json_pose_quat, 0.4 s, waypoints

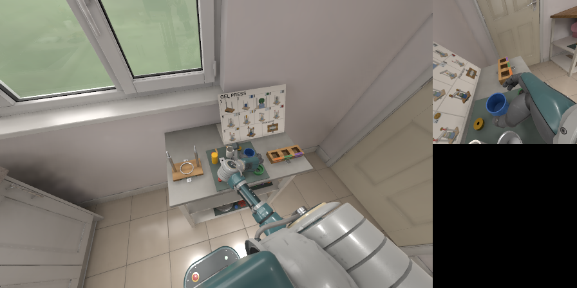R 448 -392 82, 66 -46 -59, -58 -82 -1, 73, tips 15 3 124, 24 91 126, 6 91 125, -10 40 66, -21 39 60. Base. Head -26 51. Camera 119 -37 736, 56 -28 -78, -44 -90 0
{"arm": {"position": [0.448, -0.392, 0.082], "rotation": [0.133, 0.849, -0.271, 0.433], "gripper": 0.073, "thumb": [0.015, 0.003, 0.124], "index": [0.024, 0.091, 0.126], "middle": [0.006, 0.091, 0.125], "ring": [-0.010, 0.040, 0.066], "little": [-0.021, 0.039, 0.060]}, "base": [0.000, 0.000, 0.000], "head": [-0.455, 0.890]}

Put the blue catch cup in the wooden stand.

{"arm": {"position": [0.464, -0.404, 0.055], "rotation": [0.133, 0.848, -0.271, 0.436], "gripper": 0.064, "thumb": [0.015, 0.007, 0.124], "index": [0.024, 0.087, 0.126], "middle": [0.006, 0.087, 0.125]}, "head": [-0.454, 0.890]}
